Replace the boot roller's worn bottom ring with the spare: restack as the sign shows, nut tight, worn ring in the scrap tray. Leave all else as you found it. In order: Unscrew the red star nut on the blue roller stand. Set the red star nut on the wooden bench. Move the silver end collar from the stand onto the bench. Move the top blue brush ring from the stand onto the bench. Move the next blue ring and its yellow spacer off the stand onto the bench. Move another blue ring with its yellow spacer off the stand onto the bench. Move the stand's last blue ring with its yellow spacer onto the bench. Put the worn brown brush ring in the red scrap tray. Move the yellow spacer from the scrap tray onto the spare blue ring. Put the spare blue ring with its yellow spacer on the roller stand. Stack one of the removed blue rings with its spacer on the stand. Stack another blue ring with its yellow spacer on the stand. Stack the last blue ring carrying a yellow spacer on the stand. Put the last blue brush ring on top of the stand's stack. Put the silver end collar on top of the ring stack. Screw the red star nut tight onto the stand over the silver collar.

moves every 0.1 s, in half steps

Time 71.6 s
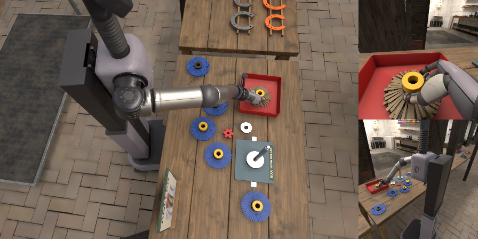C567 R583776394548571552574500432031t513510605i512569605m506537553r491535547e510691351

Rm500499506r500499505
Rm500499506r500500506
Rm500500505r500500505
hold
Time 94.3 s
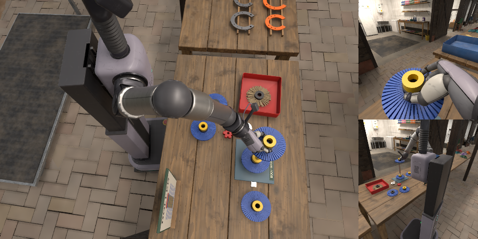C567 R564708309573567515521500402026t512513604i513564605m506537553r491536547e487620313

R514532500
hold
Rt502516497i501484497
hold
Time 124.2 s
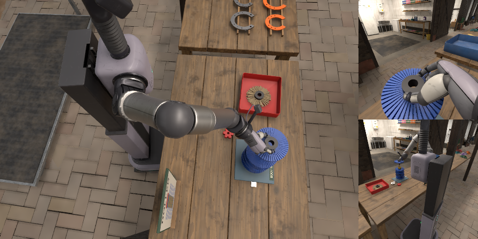C567 R567711309573567516522500402026t513512605i512564605m505538552r491536547e487626303

hold
hold
R498498502500502500500
hold
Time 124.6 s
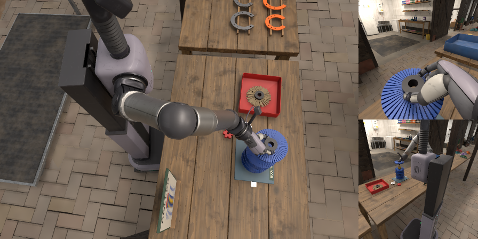C567 R567713309573567516521500402026t513512605i512564605m505538552r491536547e488628303

hold
R498498502
hold
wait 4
R498512504
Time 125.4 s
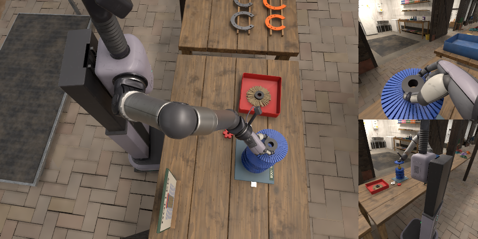C567 R567713309573567516521500402026t513512605i512564605m505538552r491536547e488628303

R498528504
R498542502
R498548502
R498550502
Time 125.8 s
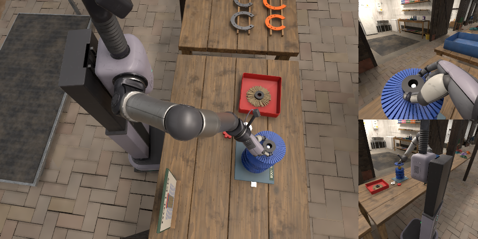C567 R567720309573567516521500402026t513512605i512564605m505538552r491536547e492631303

R498552502
R498552502
R498546502
R498532502
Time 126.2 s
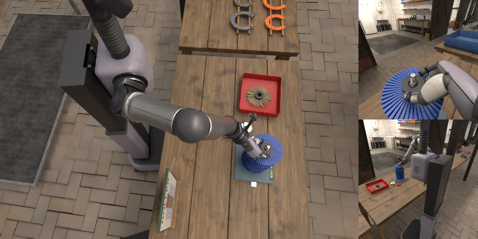C567 R567728309573567515521500402026t513513605i513564606m505538552r491536547e496637303

hold
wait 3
Rt500512498i501488498
R498496502t500504500i500496500
Rt500499500i500501500
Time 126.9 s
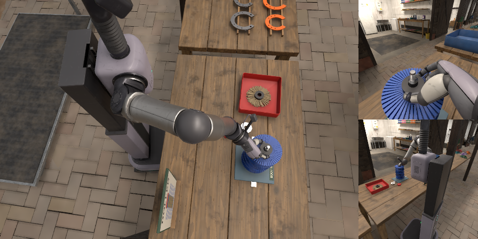C567 R567729309573567516521500402027t513512605i512565606m505538552r491536547e497639303

R494494503t500498500i500502500
R476486499t500497500i500503500
R453476494t500496500i500504500
R426468491498498500500t500489500i500512500m500499504r500499504
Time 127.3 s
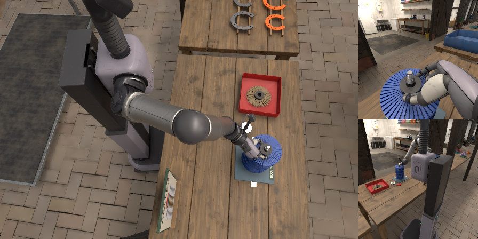C567 R564728309573567516521500402032t513509605i512568606m505538552r491536547e495637302

R409468495t500486500i500515500m500498506
R409490511498494504500t500489500m500499507r500499504
R419518534499490506500m500500505r500499504
R436552556497486508500m500500504r500499504
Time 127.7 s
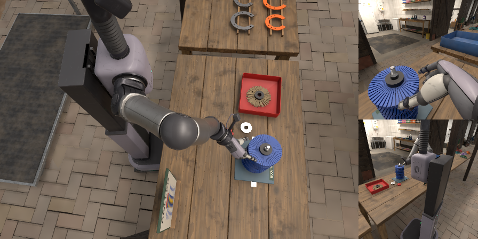C567 R550725309571568517524500403052t513495605i512583606m505537560r491535552e489633298

R452576572497484510500
R468592582497482512500r500500502
R480598587497480512500r500500501
R499600589495480513500
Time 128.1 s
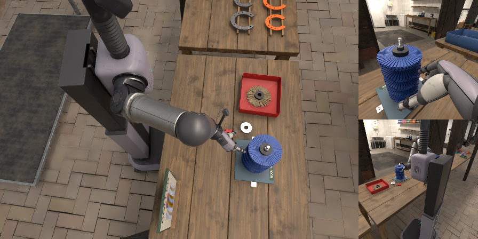C567 R543739321565573522533499406052t513495605i512583606m505536562r491534555e499643303

R515600589495480513500
R535598587495480513500
R548594585495480513500
R556590580495480513500
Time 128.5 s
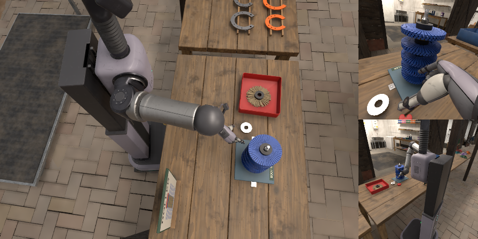C567 R547755335557578527543499410052t513495605i512583606m505536562r491534555e509656314

R557582576495482511500
R550566563497486508500
R538550548497490506500
R522528530
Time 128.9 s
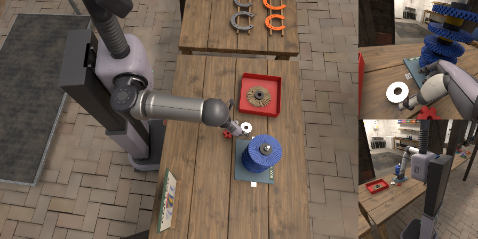C567 R555768346550581530551500414052t513495605i512583606m505536562r491534555e513666324

R510514515498496502500
hold
hold
hold
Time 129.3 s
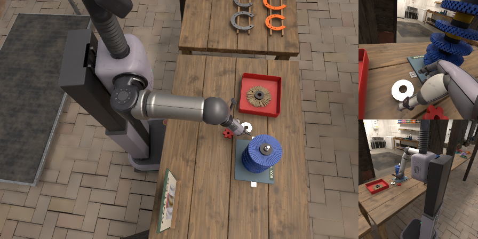C567 R557770348549582530552500415052t513495605i512583606m505536562r491534555e513668326

R505514505
R513532510
R520546514
R522552515
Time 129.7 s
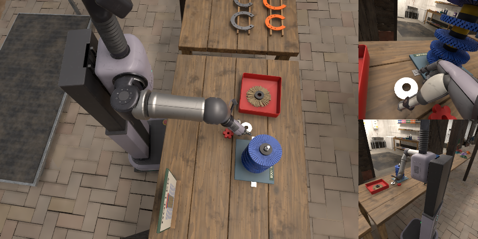C567 R559775349549582530552500415052t513495605i512583606m505536562r491534555e514672328

R518548514
R513540510
R507524507
hold
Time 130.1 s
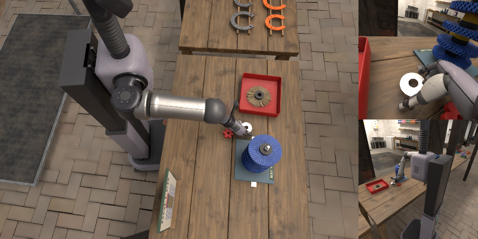C567 R561781350549582530552500415052t513495605i512583606m505536562r491534555e513679331

hold
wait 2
Rt500508500i500494500
Rt500511500i500490500
Rt500510499i500491499
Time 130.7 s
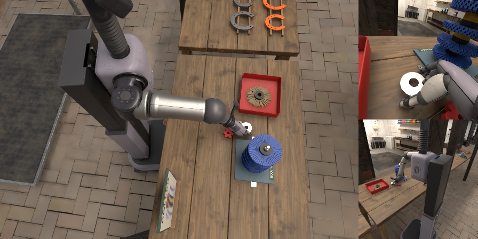C567 R561781351549582530552500415042t513502605i512577606m505536562r491534555e513679331

Rt500509499i500492499
Rt500510500i500490500
Rt500504500i501496500
Rt500508500i501492500m500500498r500500498
Rt501514498i502486498m500500497
